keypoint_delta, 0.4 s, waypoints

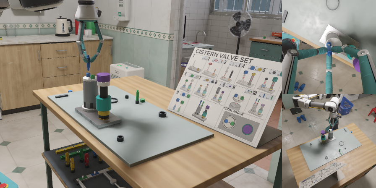R -199 211 1060, 0 100 0, 59 0 -81, 8, tips 0 -10 199, 10 6 199, -8 4 199. Base. Camera 1240, 1 31 95, 100 -3 0

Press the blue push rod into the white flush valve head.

R500503500504500493495500506t500510497i486490494m512493495 B500500500
